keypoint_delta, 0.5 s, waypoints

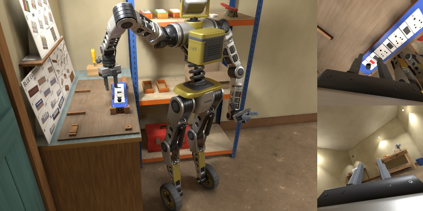R 543 723 1233, 30 -49 -82, -87 22 -45, 40. L -260 540 1233, 0 100 0, 78 0 62, 42. Base. Camera 1504, 0 47 88, 100 1 0

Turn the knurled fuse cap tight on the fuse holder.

R500500500 L451472542530500523471500475 B500500500
